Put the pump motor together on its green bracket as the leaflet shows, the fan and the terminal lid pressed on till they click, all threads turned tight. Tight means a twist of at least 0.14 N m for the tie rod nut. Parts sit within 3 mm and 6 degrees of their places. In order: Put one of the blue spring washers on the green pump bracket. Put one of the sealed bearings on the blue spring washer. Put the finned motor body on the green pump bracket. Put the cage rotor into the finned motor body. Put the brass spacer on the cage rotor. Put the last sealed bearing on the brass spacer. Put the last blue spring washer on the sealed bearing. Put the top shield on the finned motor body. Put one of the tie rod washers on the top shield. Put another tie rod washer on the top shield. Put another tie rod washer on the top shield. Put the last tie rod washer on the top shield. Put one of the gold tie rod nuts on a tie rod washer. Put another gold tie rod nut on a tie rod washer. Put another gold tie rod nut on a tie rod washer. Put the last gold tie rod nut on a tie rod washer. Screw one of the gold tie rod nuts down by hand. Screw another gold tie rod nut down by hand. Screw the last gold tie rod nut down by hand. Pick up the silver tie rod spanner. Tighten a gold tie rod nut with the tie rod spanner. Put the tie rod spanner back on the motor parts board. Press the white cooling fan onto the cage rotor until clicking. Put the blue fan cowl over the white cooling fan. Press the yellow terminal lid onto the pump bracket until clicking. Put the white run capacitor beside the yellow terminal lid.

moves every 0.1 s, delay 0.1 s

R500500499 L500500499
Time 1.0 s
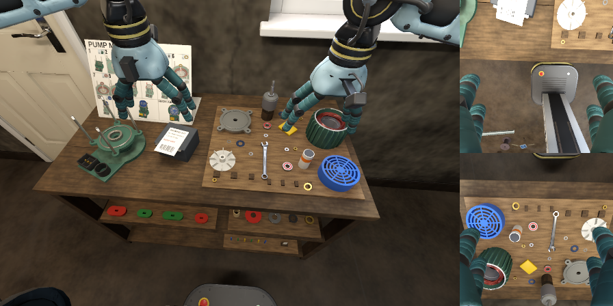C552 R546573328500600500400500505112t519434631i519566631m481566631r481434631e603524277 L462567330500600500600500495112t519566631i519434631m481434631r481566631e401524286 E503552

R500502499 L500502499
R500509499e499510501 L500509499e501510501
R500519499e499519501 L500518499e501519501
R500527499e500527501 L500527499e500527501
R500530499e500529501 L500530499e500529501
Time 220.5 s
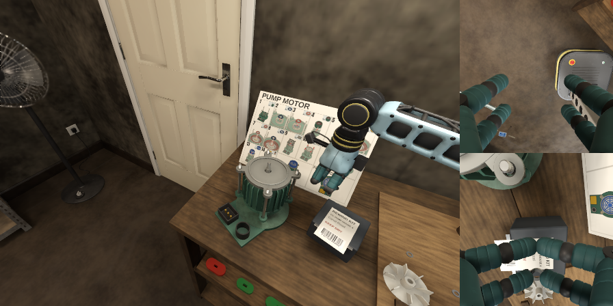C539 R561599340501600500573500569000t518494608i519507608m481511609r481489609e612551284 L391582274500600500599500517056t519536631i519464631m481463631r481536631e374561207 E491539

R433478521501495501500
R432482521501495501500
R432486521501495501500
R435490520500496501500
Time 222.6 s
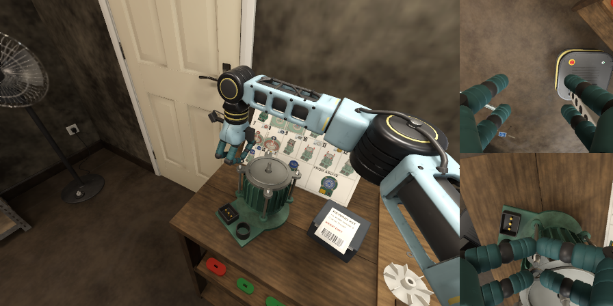C539 R503595358501600499562500578000t518494608i519507608m481511609r481489609e562548310 L391582273500600500599500517056t519536631i519464631m481463631r481536631e375561207 E491539

R499508499492500489500
R500508499494500492500
R501508499
R501508499
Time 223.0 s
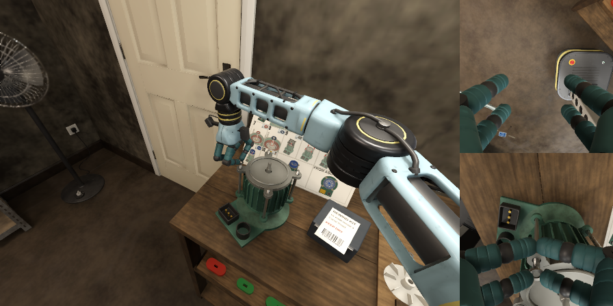C539 R503598358511599490562501578000t518494608i519507608m481511609r481489609e552548310 L391583273500600500599500517056t519536631i519464631m481463631r481536631e375561206 E491539

R502508499
R501508499
R501507498
R501505498
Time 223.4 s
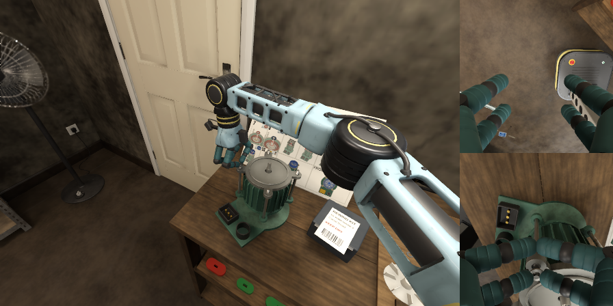C539 R503600358513599489562501578000t518494608i519507608m481511609r481489609e550550310 L391582273500600500599500516056t519536631i519464631m481463631r481536631e375561207 E491539

hold
hold
R501500499
hold
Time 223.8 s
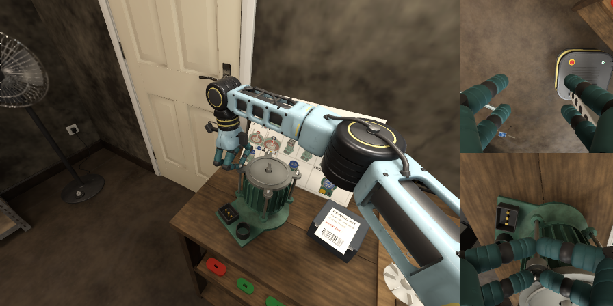C539 R503602358513599489562500578000t518494608i519507608m481511609r481489609e551550310 L391582273500600500599500517056t519536631i519464631m481463631r481536631e375561206 E491539

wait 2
Rt500498501i500502500m500499499r500501499
Rt500494501i500506501m500503500r500497500
Rt500491501i500508501m500505500r500495500
Ri500507501m500505500r500495500
hold
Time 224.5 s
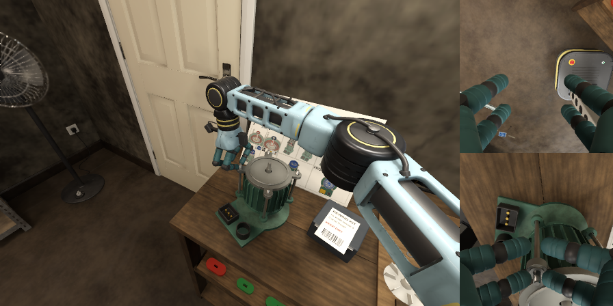C539 R503602358513599489562500578011t518486609i519513609m481514609r481486609e551551310 L391582273500600500599500517056t519536631i519464631m481463631r481536631e375561206 E491539

Ri500502500
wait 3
E493501
E471503
E438507
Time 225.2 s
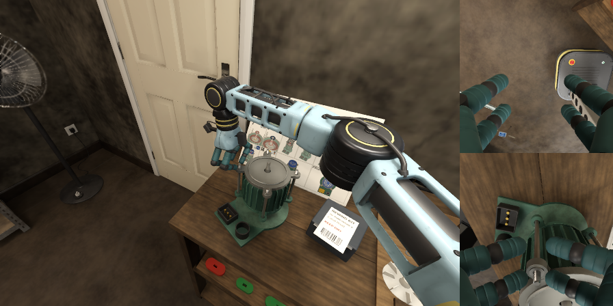C539 R502602358513599489562500579016t518484609i519516609m481516609r481484609e550551310 L391582273500600500599500517056t519536631i519464631m481463631r481536631e375561206 E491539

E404510
E379513
E367514
E370514
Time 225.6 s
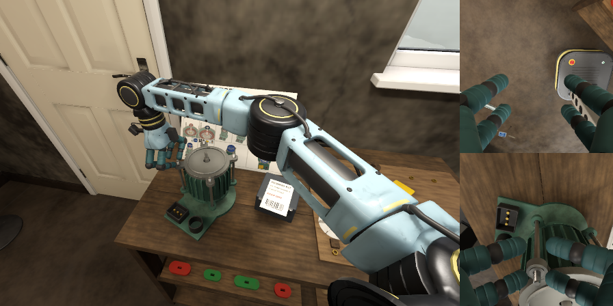C542 R449601349516599495525500597016t518484609i519516609m481516609r481484609e513550324 L382581225500600500583500555056t519536631i519464631m481463631r481536631e395560158 E467542

E387512
E418509
hold
hold
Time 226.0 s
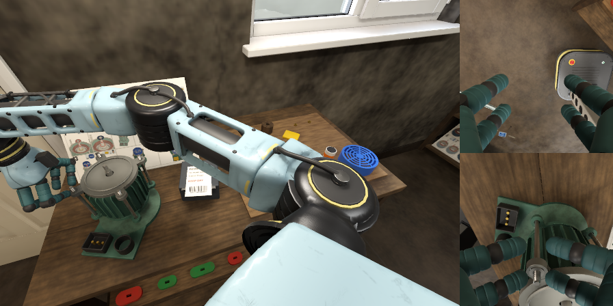C544 R403600317516599503482500598016t518484609i519516609m481516609r481484609e471549321 L394581177500600500552500585056t519536631i519464631m481463631r481536631e434559120 E442544

hold
hold
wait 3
R504488502m500499500
R508477503
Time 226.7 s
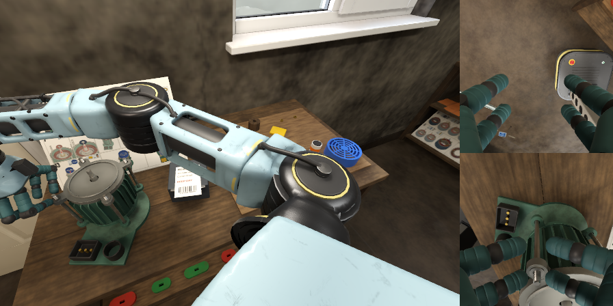C545 R397600310516599504475500597016t518484609i519516609m481516609r481484609e465548319 L398580169500600500546500589056t519536631i519464631m481463631r481536631e442559116 E438545

R521470510500499500500e516484520
R536471517500499501500e529484536
R551475524499498501500
R561480528499498502500
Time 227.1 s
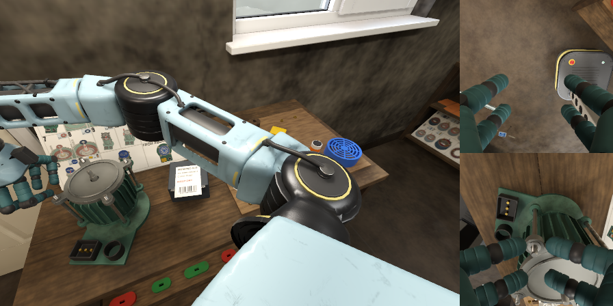C545 R402592312515599504474500597016t518484609i519516609m481515609r481484609e469544325 L398580169500600500546500589056t519536631i519464631m481463631r481536631e442559116 E438545

R567487531
R569495531499498501500
R569505531499498501500
R568513531499498501500e569508532
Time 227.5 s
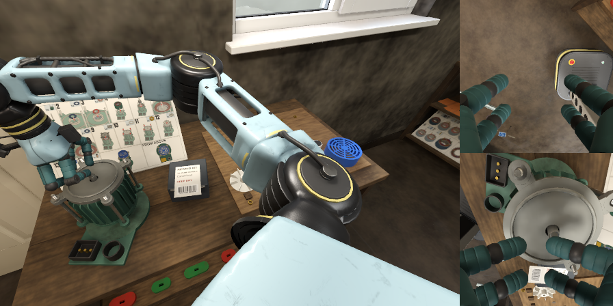C545 R421587321512599504472499596016t518484609i519516609m481515609r481484609e487543341 L398580169500600500546500589056t519536631i519464631m481463631r481536631e442559116 E438545

R567520531499498501500
R567523531498498501500
R566525530
R567526530499499501500
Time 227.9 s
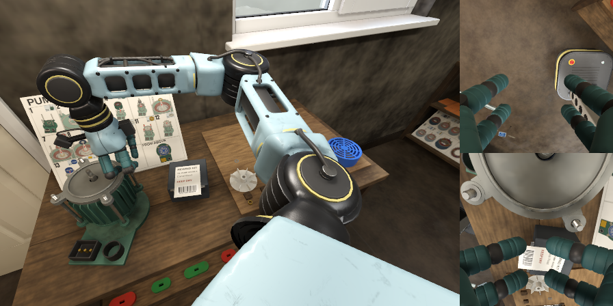C545 R442592331509599504470499595016t518484609i519516609m481515609r481484609e509546351 L398580169500600500546500589056t519536631i519464631m481463631r481536631e442559116 E438545

R566526529499498501500
R566526529499498501500
R566526529499498501500
R566526529499498501500
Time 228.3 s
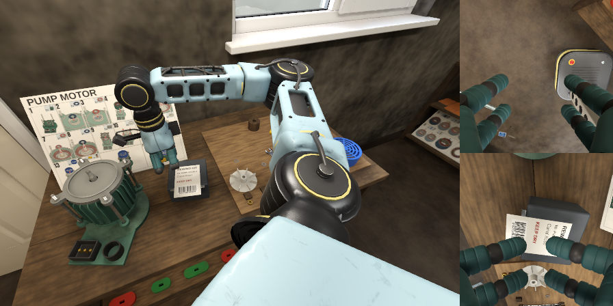C545 R462601341507600503468500595016t518484609i519516609m481515609r481484609e533551352 L398580169500600500546500589056t519536631i519464631m481463631r481536631e442559116 E438545

R566525529499498502500
R565525529
R565525529499498502500e559504464
R565525530e552504462
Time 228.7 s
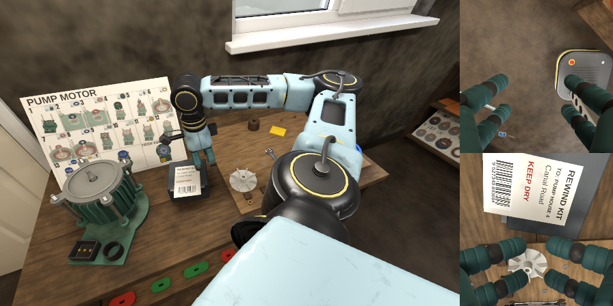C545 R482609350505600501466500594016t518484609i519516609m481515609r481484609e556554344 L398580169500600500546500589056t519536631i519464631m481463631r481536631e441559116 E438545

R565525529500498502500e547503460
R565525529500498501500e541502461
R565525529500498502500e534501463
R564525529e527501467
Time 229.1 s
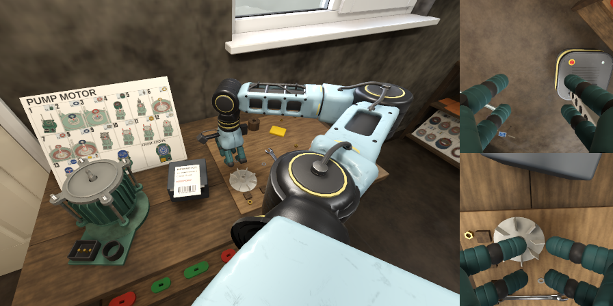C545 R502617360502600501464500593016t518484609i519516609m481515609r481484609e572555332 L398580169500600500546500589056t519536631i519464631m481463631r481536631e441558116 E438545

R561524527500499502500
R554521524500499501500
R538515517500499501500
R522508509500499500500
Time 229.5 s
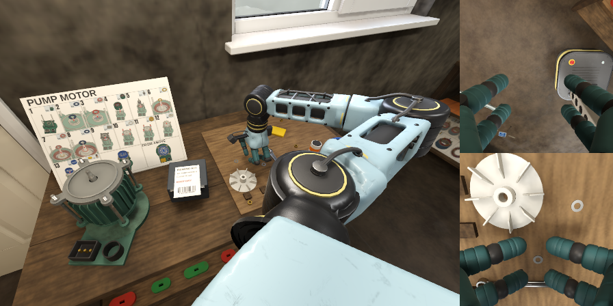C545 R521625369500600500462500593016t518484609i519516609m481515609r481484609e580555322 L398580169500600500546500589056t519536631i519464631m481463631r481536631e441559116 E438545

hold
hold
hold
R500499500
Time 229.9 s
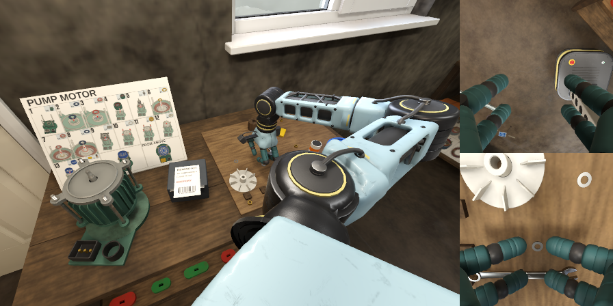C545 R527627371500600500461500592016t518484609i519516609m481515609r481484609e581555320 L398580169500600500546500589056t519536631i519464631m481463631r481536631e441559116 E438545

hold
hold
R499499499
hold
R499499499
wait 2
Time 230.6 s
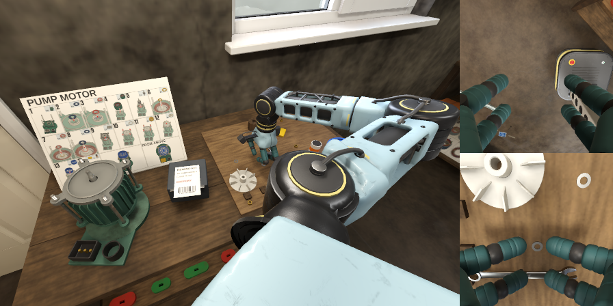C545 R526627371500600500461500592016t518484609i519516609m481515609r481484609e581555321 L398580169500600500546500589056t519536631i519464631m481463631r481536631e441559116 E438545

R499511500
R499522500
R499531500e495505507
R500533500
R499527500
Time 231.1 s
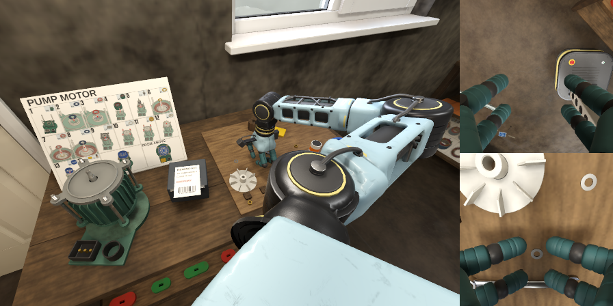C545 R526632371500600499462501592016t518484609i519516609m481515609r481484609e580555322 L398580169500600500546500589056t519536631i519464631m481463631r481536631e441559116 E438545

R500520499
hold
R501505499
hold
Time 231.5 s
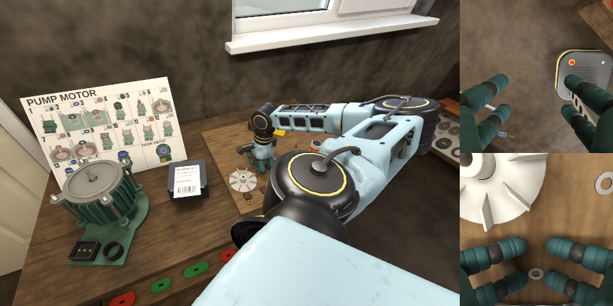C545 R526640371500600500462500592016t518484609i519516609m481515609r481484609e578556324 L398580169500600500546500589056t519536631i519464631m481463631r481536631e441559116 E438545

hold
Rm500501500
hold
Rt500505500i500495500m500495500r500505500
hold
Rt500505500
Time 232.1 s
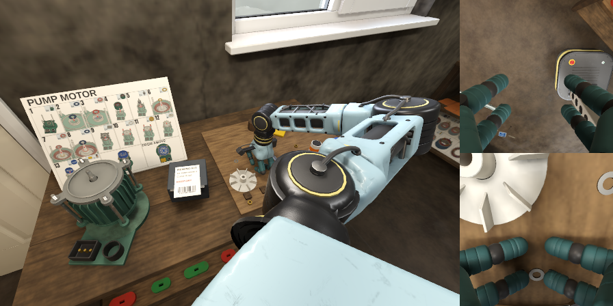C545 R526640372500600500461500592011t518487609i519514609m481513609r481486609e578556324 L398580169500600500546500589056t519536631i519464631m481463631r481536631e441559116 E438545

Rt500505500i500495500m500496500r500505500
R500501500t500504501m500496501
Rt500505500i500496500m500500501r500499500
Rt500504500i500495500
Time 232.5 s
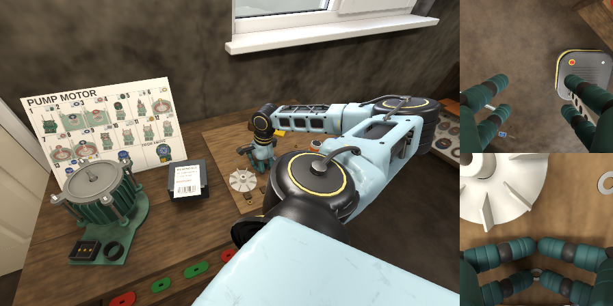C545 R526640372500600500461500592000t518493609i519508609m481510609r481489609e578556324 L398580170500600500546500589056t519536631i519464631m481463631r481536631e441559116 E438545

Rt500500499i500499499m500498498r500502498
Rt500500499i500498498m500496498r500504498
Rt500501499i500497498r500505498
hold
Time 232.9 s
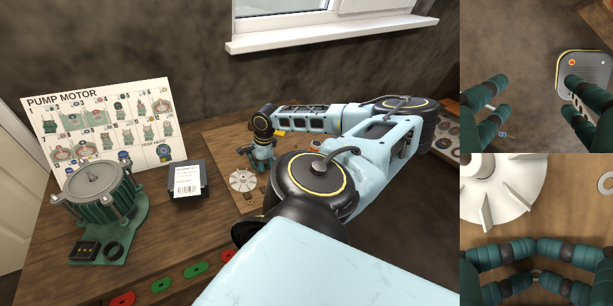C545 R526640372500600500461500592000t518494609i519507608m481510609r481489609e578556324 L398580169500600500546500589056t519536631i519464631m481463631r481536631e441559116 E438545

Rm500496498
Ri500498499
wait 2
R500497500
R499494500500499500500
R497491499500497500500
R494489498500494500500
R491489496500491500500
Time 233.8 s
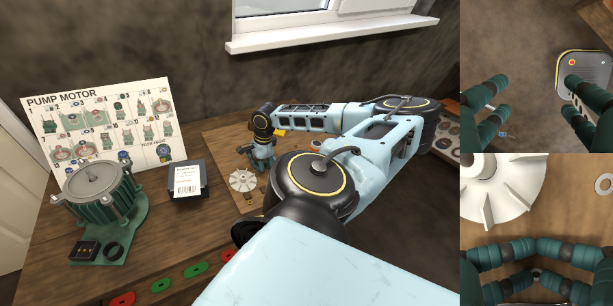C545 R525639371500600500461500592000t518494609i519507608m481510609r481489609e578556324 L398580169500600500546500589056t519536631i519464631m481463631r481536631e441559116 E438545

R488489496500489500500
R486490495500486500500
R484490494500484500500
R481489493500481500500i500499499m500496498r500504498
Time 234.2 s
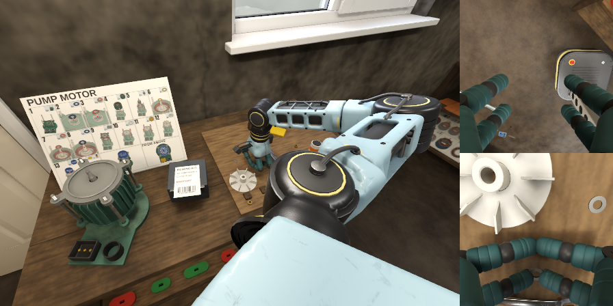C545 R522635370500600500450500587000t518494609i519507608m481510609r481489609e578555325 L398580169500600500546500589056t519536631i519464631m481463631r481536631e441559116 E438545

R478488492500479501500
R476487491500477501500e493503508
R475487491500476500500
R474487491500475500500
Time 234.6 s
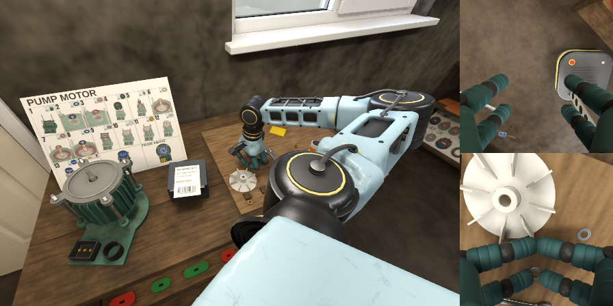C545 R516632368500600500435500576000t518494609i519507609m481510609r481489609e576555327 L398580169500600500546500589056t519536631i519464631m481463631r481536631e441559116 E438545

R474487491500475500500
R474487491500475500500
R474487490500475500500
R474487491500475501500
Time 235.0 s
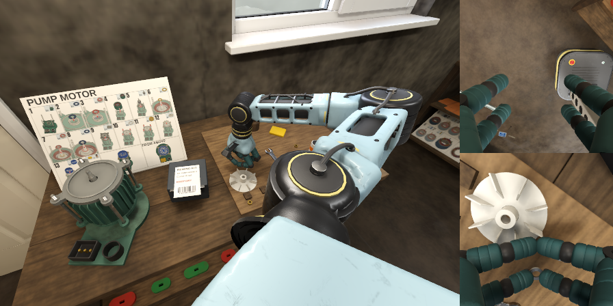C545 R508628366500600500417500556000t518494609i519507609m481510609r481489610e573555331 L398580169500600500546500589056t519536631i519464631m481463631r481536631e441559116 E438545

R475487491500474501500
R475487490500474500500
R474487490500475500500
R474487490500475500500
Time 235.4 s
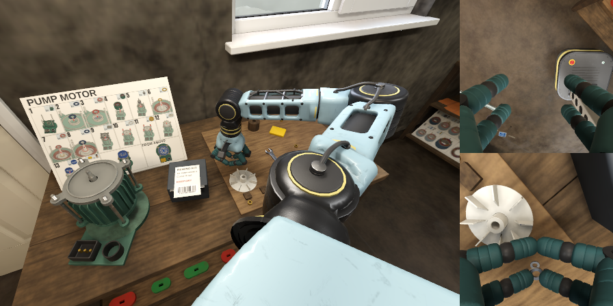C545 R500624363500600500405500530000t518494609i519507609m481510609r481489610e569555335 L398580169500600500546500589056t519536631i519464631m481463631r481536631e441559116 E438545

R474487491500475500500
R474487491500475500500
R474487491500475500500
R474487491500475501500
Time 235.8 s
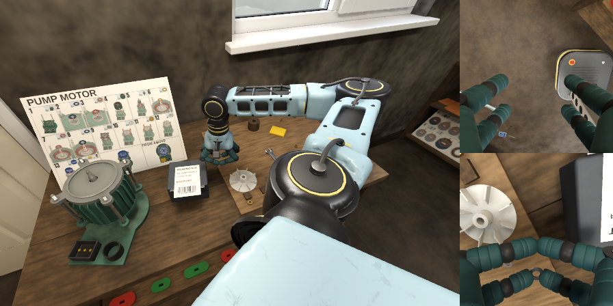C545 R490619359500600500400500499000t518494609i519507609m481510609r481489610e563554339 L398580169500600500546500589056t519536631i519464631m481463631r481536631e441559116 E438545

R475487491499474501500t500500499
R475487491499475501500
R475487490500475500500
R474487490500475500500t500502500
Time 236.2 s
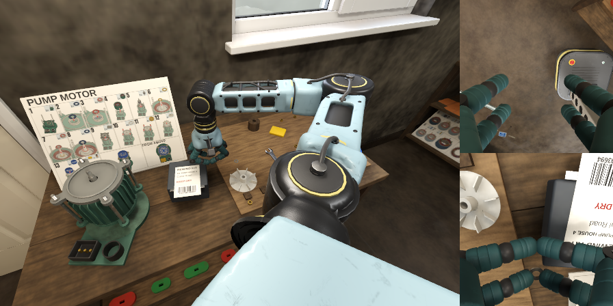C545 R482615357500600500404500472000t518494608i519507608m481510609r481489610e557554343 L398580169500600500546500589056t519536631i519464631m481463631r481536631e441559116 E438545

R474487490500474500500
R474487490500474500500
R475486491500475501500t500501499
R475486491500475501500
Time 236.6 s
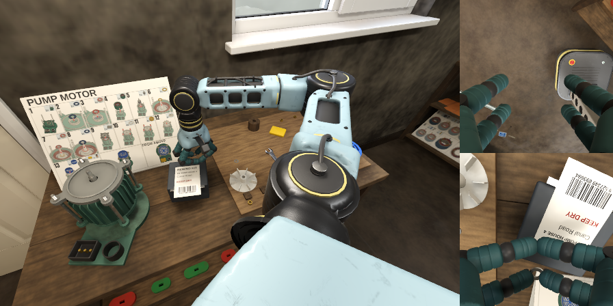C545 R474611354500600500416500446000t518494609i519507608m481510609r481489610e550554347 L398580169500600500546500589056t519536631i519464631m481463631r481536631e441559116 E438545

R475486491500475501500
R475487490500475500500
R474487490500475500500e473494507 Le499500500
R474487491500475500500
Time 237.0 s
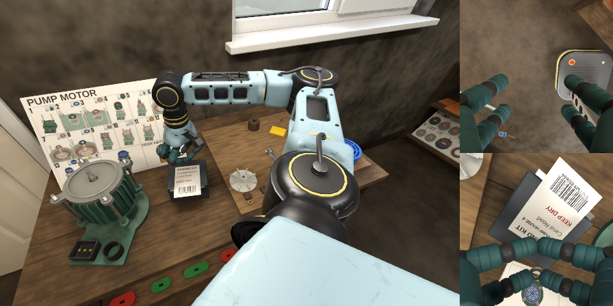C545 R465607351500600500434500425000t518494609i519507608m481510609r481489610e542553350 L398580169500600500546500589056t519536631i519464631m481463631r481536631e441559116 E438545

R474487491500475500500
R475487491500475501500
R475487490500474501500
R475486490501474501500
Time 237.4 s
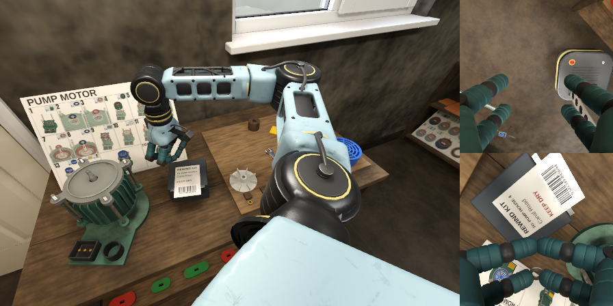C545 R457603348500600499457500410000t518494609i519507608m481510609r481489610e533551352 L398580169500600500546500589056t519536631i519464631m481463631r481536631e441559116 E438545

R475486490501475501500
R475487491500475500500
R475487491500475500500
R476488491500476500500
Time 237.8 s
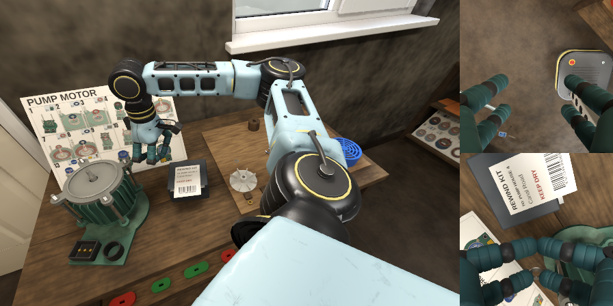C545 R449599345500600500484500401000t518494609i519507608m481510609r481489610e525550352 L398580169500600500546500589056t519536631i519464631m481463631r481536631e442559116 E438545

R477488491500477501500
R479490492500480501500e479494498
R482491493500482501500e480492497
R485493494500484501500
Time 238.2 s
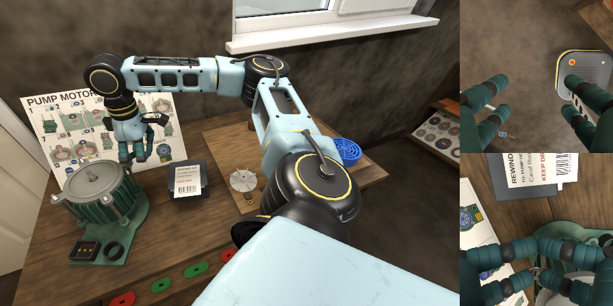C545 R441595342500600499510499400000t518494609i519507608m481510609r481489610e517548352 L398580169500600500546500589056t519536631i519464631m481463631r481536631e442559116 E438545

R487494495500487501500t500500499
R490495496501489500500
R492496497500492500500
R496498498500495500500t500501500
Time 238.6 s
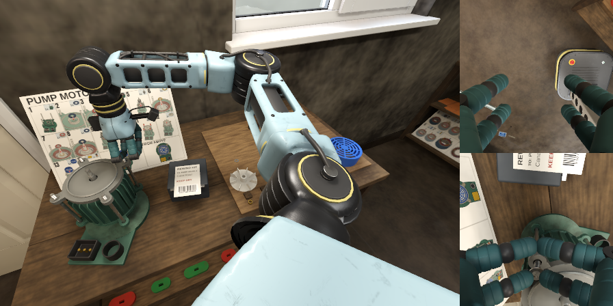C545 R436593341500600500525500403000t518494608i519507608m481510609r481489610e512546351 L398580169500600500546500589056t519536631i519464631m481463631r481536631e441559116 E438545

hold
hold
R501499500
hold
